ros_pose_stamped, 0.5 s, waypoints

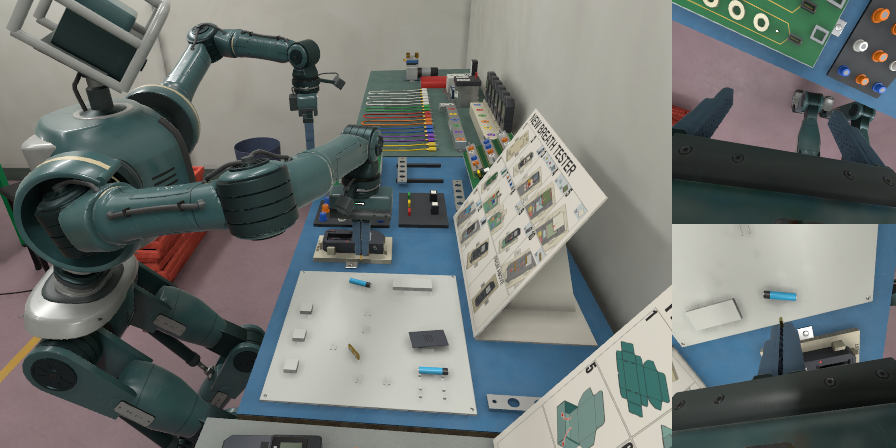R 476 -88 69, -1 0 -100, -98 20 1, 2. L 388 343 145, 0 0 -100, 0 -100 0, 110. Base. Camera 403 -881 567, 3 87 -49, 100 -6 -5
right_pose: {position: {x: 0.4758, y: -0.0883, z: 0.0686}, orientation: {x: 0.631, y: -0.776, z: -0.003, w: 0.006}}
right_gripper: {position: 0.0017}
left_pose: {position: {x: 0.3875, y: 0.3427, z: 0.1452}, orientation: {x: -1.000, y: -0.001, z: 0.000, w: 0.000}}
left_gripper: {position: 0.1100}
base: {forward: 0.0000, left: 0.0000, turn_left: 0.000}

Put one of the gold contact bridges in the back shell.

right_pose: {position: {x: 0.4636, y: 0.0057, z: 0.0657}, orientation: {x: 0.638, y: -0.770, z: -0.007, w: 0.006}}
right_gripper: {position: 0.0000}
left_pose: {position: {x: 0.3876, y: 0.3426, z: 0.1458}, orientation: {x: -1.000, y: -0.001, z: 0.000, w: 0.000}}
base: {forward: -0.0006, left: -0.0002, turn_left: 0.000}
